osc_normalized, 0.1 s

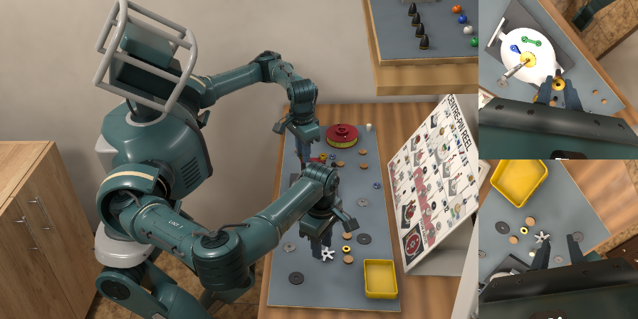R 445 -177 104, 0 0 -100, -51 -86 0, 33. L 393 164 113, -1 0 -100, -53 85 0, 23. Base. Camera 453 -965 976, -17 78 -60, 99 13 -11

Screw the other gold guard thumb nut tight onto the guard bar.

[0.000, 0.000, 0.000, 0.000, 0.000, 0.000, 0.40, 0.000, 0.000, 0.000, 0.003, -0.002, -0.330, 0.74, 0.000, 0.000, 0.000]
